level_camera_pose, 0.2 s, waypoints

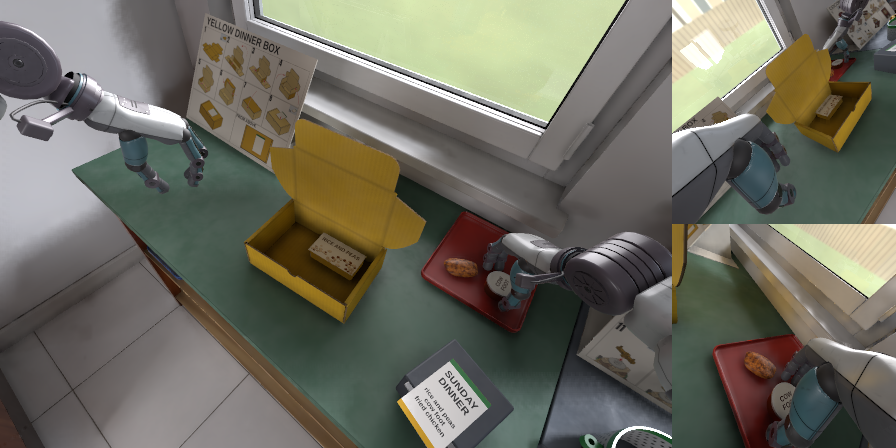R 363 547 327, 1 100 -1, 7 1 100, 72, tips 21 12 153, 30 104 155, 5 104 154. L -269 403 438, 0 100 0, -85 0 -53, 30, tips 21 -33 153, 30 -83 155, 6 -83 155. Base. Camera 1347, 4 76 65, 100 -6 0
R591637332501600499507501600072t500500500i500500500m500500500 L433601359500600500415500447030t500500500i500500500m500500500 B500500500

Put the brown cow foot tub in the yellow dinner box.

R591637332501600499507501600064t500505500i500495500m500495500
